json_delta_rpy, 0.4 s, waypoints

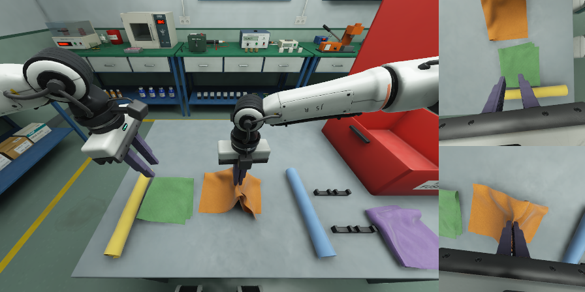R 413 -60 880, 0 0 -100, 5 -100 0, 3. L 400 192 971, 10 -14 -99, -100 -1 -10, 30. Base. Head 0 45. Camera 151 0 1304, 71 0 -71, 0 -100 0

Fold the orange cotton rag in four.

{"right": {"position": {"x": 0.2, "y": 2.2, "z": 14.0}, "rotation": {"roll": 0.0, "pitch": 0.0, "yaw": -0.5}, "grip": 0.00}, "left": {"position": {"x": -0.1, "y": 0.0, "z": -0.2}}, "base": {"forward": -0.1, "left": 0.0, "turn_left": 0.0}}
